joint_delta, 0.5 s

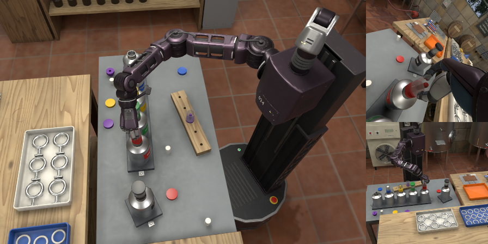R joints 82 46 -81 73 110 -64 -48, 574 -178 243, 0 0 -100, 36 93 0, 33, tips 11 12 104, 18 57 105, 9 59 105, -8 36 47, -19 35 43. Torso joints 701. Base. Camera 715 400 1250, -27 -45 -85, -88 47 4

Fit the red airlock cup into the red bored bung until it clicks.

R458490498478496532467485t506539485i500481493m496480491r500500500l500500499 T499
